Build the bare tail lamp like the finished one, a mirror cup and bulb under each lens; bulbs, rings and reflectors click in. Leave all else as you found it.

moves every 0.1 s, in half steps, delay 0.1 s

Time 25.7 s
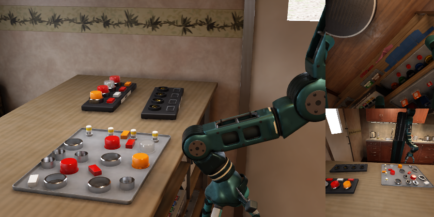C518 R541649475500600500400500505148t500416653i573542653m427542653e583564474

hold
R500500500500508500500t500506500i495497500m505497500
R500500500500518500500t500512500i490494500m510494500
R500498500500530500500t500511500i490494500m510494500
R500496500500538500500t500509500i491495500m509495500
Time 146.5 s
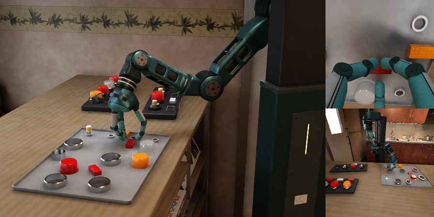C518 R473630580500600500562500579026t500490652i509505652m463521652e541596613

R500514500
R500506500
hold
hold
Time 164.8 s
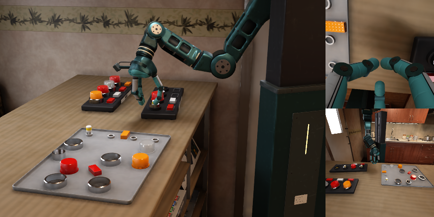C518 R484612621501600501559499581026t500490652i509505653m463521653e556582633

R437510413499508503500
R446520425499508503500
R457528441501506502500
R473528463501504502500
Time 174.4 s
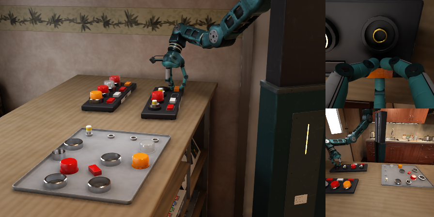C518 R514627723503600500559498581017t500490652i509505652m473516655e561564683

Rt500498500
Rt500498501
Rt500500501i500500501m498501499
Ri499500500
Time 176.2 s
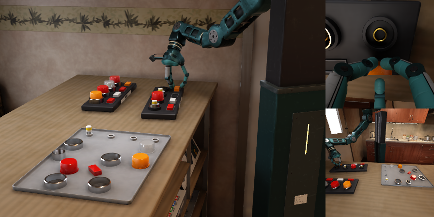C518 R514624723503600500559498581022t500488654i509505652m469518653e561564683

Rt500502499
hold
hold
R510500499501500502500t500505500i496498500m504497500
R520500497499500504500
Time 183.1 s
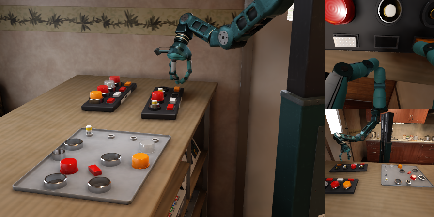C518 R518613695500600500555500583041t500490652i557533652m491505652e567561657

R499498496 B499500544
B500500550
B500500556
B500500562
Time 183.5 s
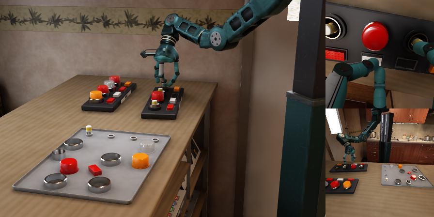C518 R504612681500600500544500590041t500490652i557533652m491505652e558561650

R498500498 B500500568
B500500573
B500500577
R500500500 B500500580
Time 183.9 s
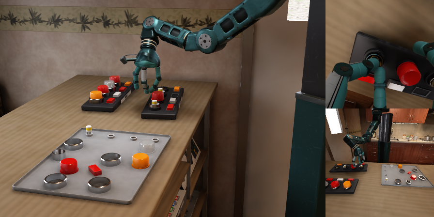C518 R486612657500600500525500597041t500490652i557533652m491505652e546561638

B500500582
B500500584
B500500585
B500500586
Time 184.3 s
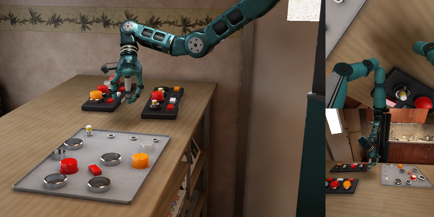C518 R472612624500600500500500600041t500490652i557533652m491505652e535561621

B500500585
B500500584
B500500581
B500500578
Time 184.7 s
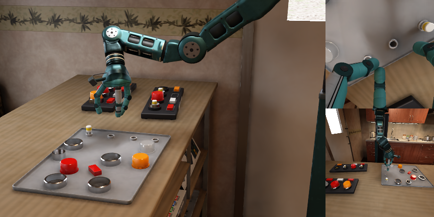C518 R466612588500600500476500597041t500490652i557533652m491505652e527561601

B500500575
B500500570
B500500565
B500500560
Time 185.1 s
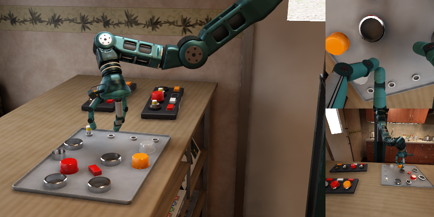C518 R468612557500600500455500589041t500490652i557533652m491505652e526561582

B500500553
B500500546
R500500503 B500500539
B500500532
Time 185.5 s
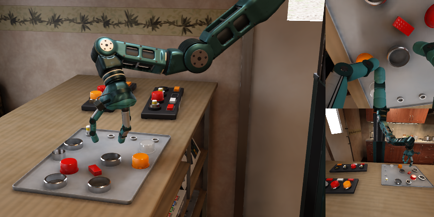C518 R474612535500600500442500582041t500490652i557533652m491505652e527561568

B500500524
B500500516
R499500503 B500500507
B506500502
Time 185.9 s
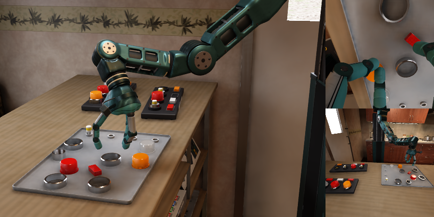C518 R477612527500600500437500578041t500490652i557533652m491505652e528561561

B520500500
B533500499
B538500499
B531500500
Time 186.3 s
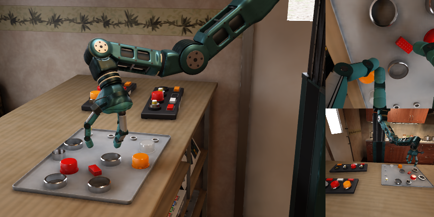C518 R469612527499600500437500578041t500490652i557533652m491505652e521561561

B517500500
hold
hold
hold
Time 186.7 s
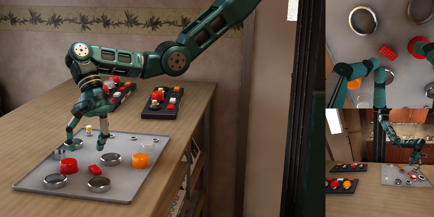C518 R460613526500600500437500578041t500490652i557533652m491505652e512561561

hold
hold
hold
hold
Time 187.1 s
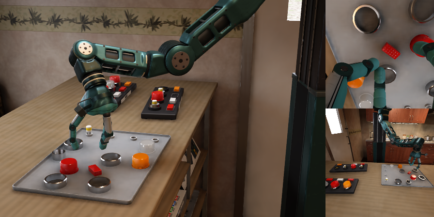C518 R461613526500600500437500578041t500490652i557533652m491505652e513561561

hold
hold
hold
R496502501500506500500
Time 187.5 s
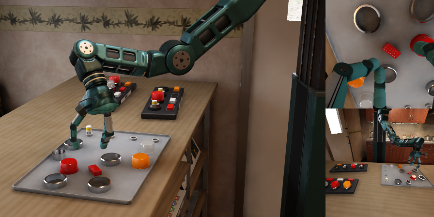C518 R462612527500600500437500578041t500490652i557533652m491505652e513561561

R497502499500514500500
R500500500500522500500
R502498499500528500500
R499498498500532500500
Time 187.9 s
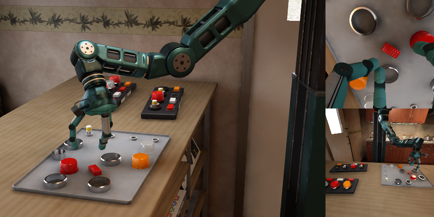C518 R461612526500600500447500585041t500490652i557533652m491505652e514562562

R497500499500536500500
R497500499500538500500
R497500499500538500500
R499500498500538500500
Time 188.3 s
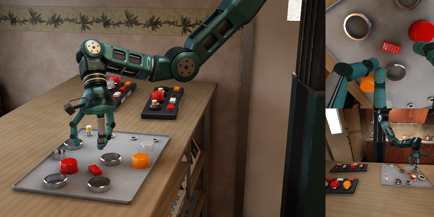C518 R461612526500600500471500596041t500490652i557533652m491505652e517566563

R499500498500538500500
R499500498500538500500
R497500499498538501500
R497502499500538500500
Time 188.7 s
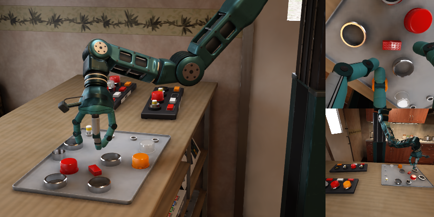C518 R460612526501600500499500600041t500490652i557533652m491505652e520569564

R497500499500538500500
R499500498501538502500
R499500498501538502500
R499500498500538500500
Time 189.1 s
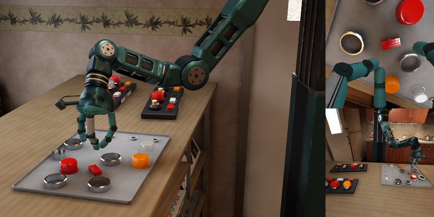C518 R460612526500600500527500596041t500490652i557533652m491505652e524573564

R497504499500536500500
R497526499500524500500
R500548500500510500500
R501548502
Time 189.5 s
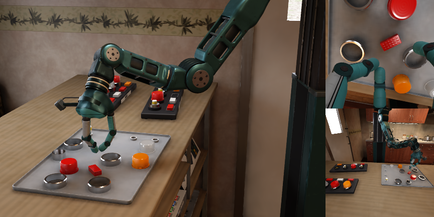C518 R459616526501600500546500589041t500490652i557533652m491505652e527575564

R500534500
R500518500
hold
hold
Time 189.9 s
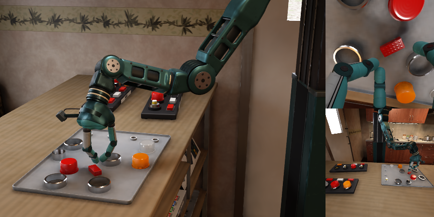C518 R460622526500600500547500588041t500490652i557533652m491505652e528576564

hold
R498514501500502500500
R497530499500504500500
R498538501
R500536500
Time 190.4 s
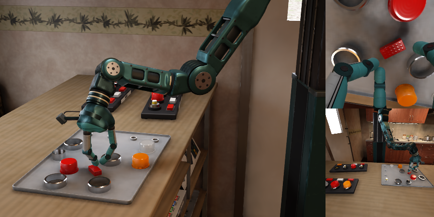C518 R459625526501600500548500588041t500490652i557533652m491505652e529576564

R500530500
R499522498
R500514500
R500506500
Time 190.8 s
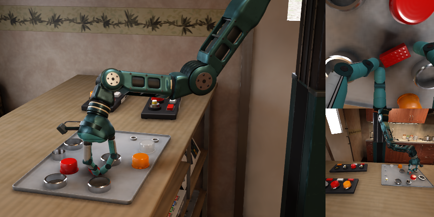C518 R459632526501600500548500588041t500490652i557533652m491505652e529577564

hold
hold
Ri496497500
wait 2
Ri496497500
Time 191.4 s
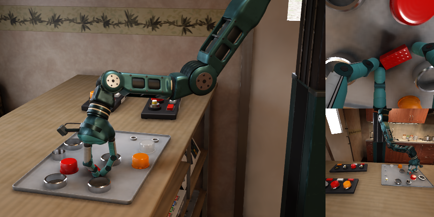C518 R459633526500600500548500588038t500490652i553531652m491505652e529577564

Ri496497500
Ri496497500
Ri496497500
Ri496497500
Ri496498500
Ri496498500
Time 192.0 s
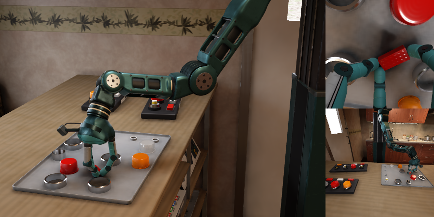C518 R459633526500600500548500588034t500490652i548528652m491505652e529577564

hold
Rm501499500
R500498500t500501500m502499500
R500490500
R500478500t500502500
R500458500
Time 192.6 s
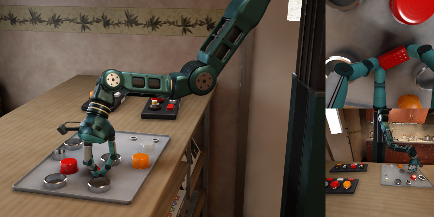C518 R459631526500600500548500588034t500490653i548528652m491505653e529577564

R498444504500502500500
R497442524
R497450550500504500500
R498464580500506500500
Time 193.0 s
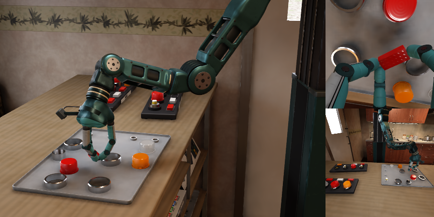C518 R459620529500600500549500587033t500490653i548528652m491505653e528576565

R497476600500508500500
R498486609500508500500
R501492610502508499500
R505494609502510499500
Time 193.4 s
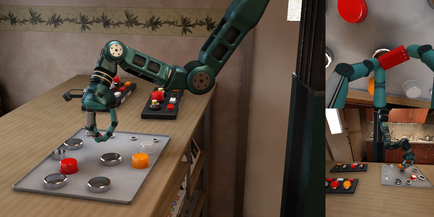C518 R458615550499600499554501584033t500490653i548528652m491505653e530579573

R510494609502510499500
R511494610500512500500
R513494609500512500500
R517494609500512500500
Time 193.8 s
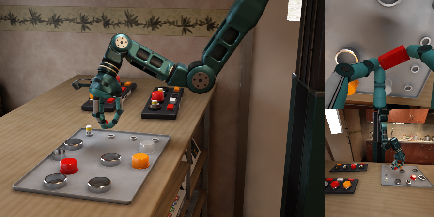C518 R460614573499600499561501579033t500490653i548528652m491505653e532581583

R519492608502512499500
R520492607502512499500
R522494605503512501500
R528494607501514502500
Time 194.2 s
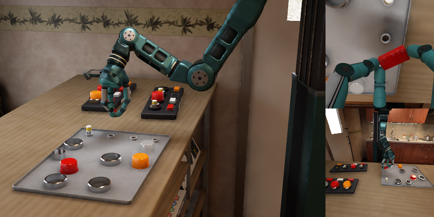C518 R464613596499600500567501574033t500490653i548528652m491505653e535581592

R531494604500514500500
R531492604502514499500
R533492603502514499500
R537492603500512500500
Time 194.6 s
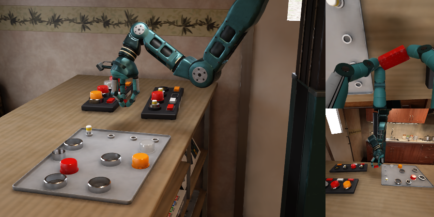C518 R471611618499600500575501566033t500490653i548528652m491505653e537581601

R540494600500512500500
R543494601502514499500
R545494600502514499500
R546492599500512500500
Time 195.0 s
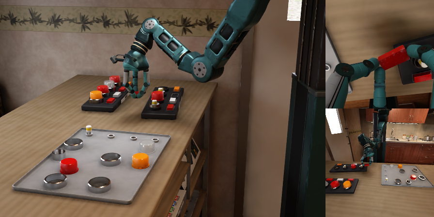C518 R480610640499600500581501559033t500490653i548528652m491505653e540579611

R550492597500512500500
R551494596503512501500
R555498593502512499500
R558500594502510499500
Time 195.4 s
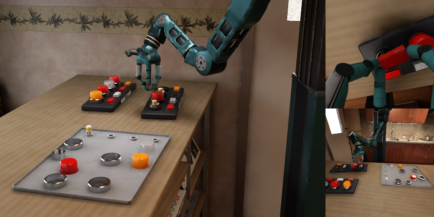C518 R490609661498600500586501551033t500490653i548528652m491505653e544576621

R559500593500510500500
R561500589500510500500
R563502588503510501500
R564512585503508501500
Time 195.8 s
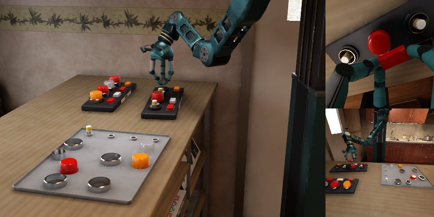C518 R503609680498600500589502545033t500490653i548528652m491505653e549571631

R561528577502508499500
R542548552
R520560523
R506554506
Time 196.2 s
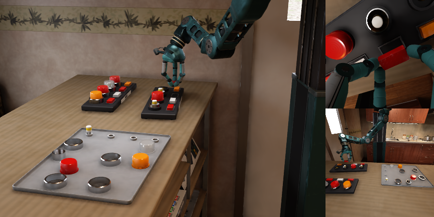C518 R514616694499600500591501541033t500490653i548528652m491505653e554566639

R500536500
R499516498
hold
hold
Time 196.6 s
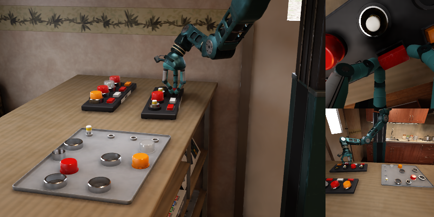C518 R514623694499600501591501541033t500490653i548528652m491505653e554567639

R502504499499502503500
R502510499
R500514500498500501500
R500514500
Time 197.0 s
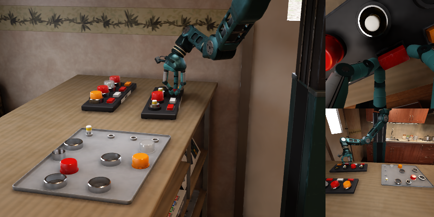C518 R514624694498600500591502540033t500490653i548528652m491505653e555567639

R500512500
R500510500
hold
Rt500499499m499500500
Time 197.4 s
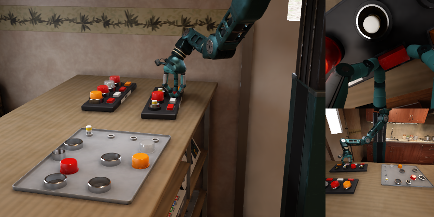C518 R514626694498600500591502541033t500490653i548528652m492505653e555567639

Rt500498499
hold
Ri504503500
Rt500501501
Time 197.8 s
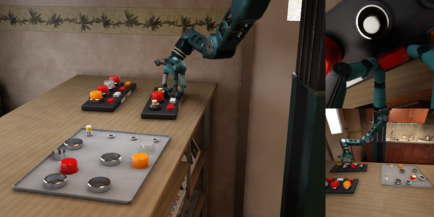C518 R514627694498600500591502541035t500488652i548527652m491505653e555567640

Rt500503500
Rt500501500i504502500
Ri502501500
hold
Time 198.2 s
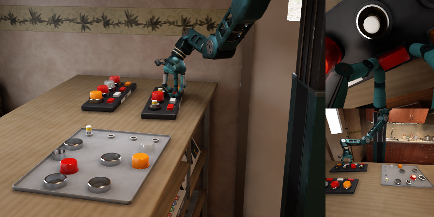C518 R514627694498600500591502541038t500490652i552530653m491505653e555567640

hold
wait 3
R499496498
R501490497
R501480497
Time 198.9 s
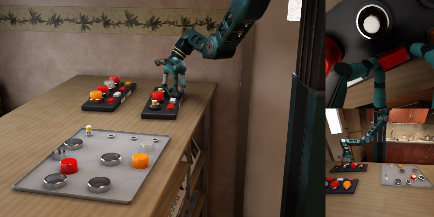C518 R514626694498600500591502541038t500489652i553531653m491505653e555567639

R501476497
R500484500
R500494500
hold
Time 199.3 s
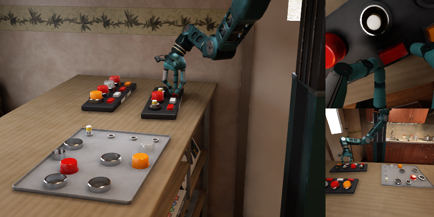C518 R514622694498600500591502541038t500489652i553531653m491505653e555567639

hold
R502500518t500502500i498499500m503498500
R503500534501500497500t500504500i496498500m505497500
R504500538499500496500t500505500
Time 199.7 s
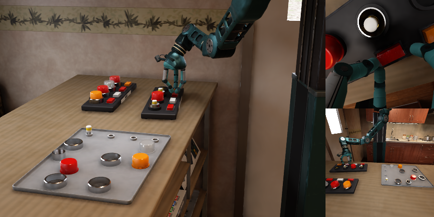C518 R514622696498600500591502541036t500490652i552530653m492505653e555566640

R502502532t500505500i496498500
R502506518i496498500
R501514504502500499500i496498500
R499520498i496498500
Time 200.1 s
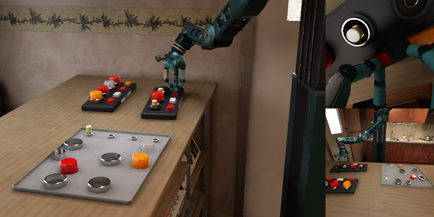C518 R515624702500600499591500541030t500493654i548528652m493504654e553558647

R499526498i496498500
R499534498i496498500
R499542498i496498500
R498544501i496498500
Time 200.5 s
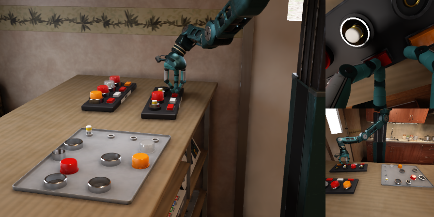C518 R515624701499600501591500541027t500493653i543525653m493504653e553556648

R498546501i496497500
R494508509i496497500
Ri496497500
R496508508500500500500i496497500
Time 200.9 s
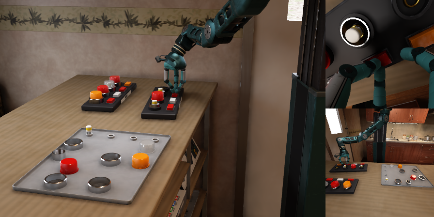C518 R515624702500600500591500541024t500493654i539522653m493504654e552555649

R500508500i496497500
Ri496497500
R499506498i495497500
R499504498t500487499i482490500m490506499
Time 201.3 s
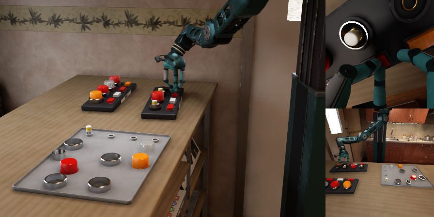C518 R515624703500600501591500541019t500493654i534520653m493504654e552556648

R499500498t500482499i488493500m485509499
R501496497t500478499i497498499m481511499
R501488497t500479500i508505500m479512500
R501480497t500481500i514508500m482511500
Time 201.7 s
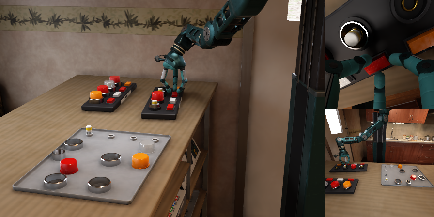C518 R514624702500600500591500541035t500474653i524514652m479512652e553557648

R500470500t500482500i516509500m483510500
R491460494500498500500t500486500i513508500m487508500
R474450479500494500500
R453452459500490500500
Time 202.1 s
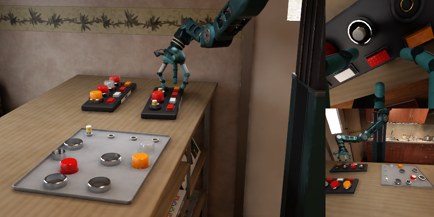C518 R513617701500600500591500542077t500453653i540523653m460523652e553558647

R434468441500486500500
R424486426499482498500
R422496419499480498500
R426500417498480501500
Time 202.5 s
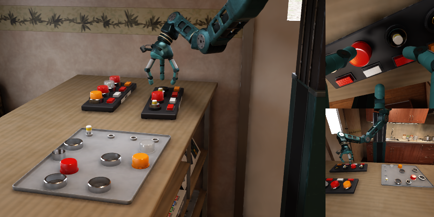C518 R499610688500600501586500552082t500451653i543525653m457525652e546562641

R431502414498482501500
R436500411500482500500
R440500406500480500500
R444502405498480501500
